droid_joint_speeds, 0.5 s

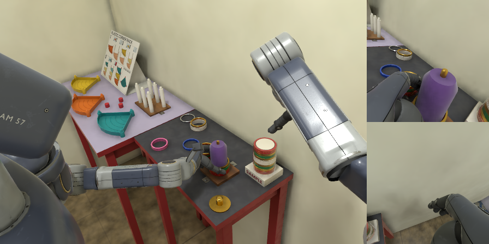R joints 16 105 -71 74 70 -105 111, 573 -53 319, 11 36 -93, 63 -75 -21, 96, tips 15 -12 123, 21 106 124, 4 106 125, -13 107 122, -28 104 102. L joints 64 48 -101 100 -13 -59 136, 591 228 53, 70 -37 -61, -51 -85 -8, 77, tips 15 -1 124, 24 -93 125, 6 -94 126, -10 -40 65, -21 -39 59. Torso joints 582. Base. Camera 80 -298 718, 49 67 -55, 75 -65 -12

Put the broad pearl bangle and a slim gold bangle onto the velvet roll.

[0.00, 0.00, 0.00, 0.00, 0.00, 0.00, 0.00, 0.00, 0.000, 0.000, 0.000, 0.000, 0.000, 0.000, 0.000, 0.000, 0.000, 0.000, 0.000, 0.000, 0.000, 0.000, 0.000, 0.31, 0.03, -0.15, 0.21, 0.02, 0.03, -0.05, 0.17, 0.000, 0.000, 0.000, 0.000, 0.000, 0.000, 0.000, 0.000, 0.000, 0.000, 0.000, 0.000, -0.001, 0.000, 0.002, 0.001, 0.000, 0.000, 0.000]
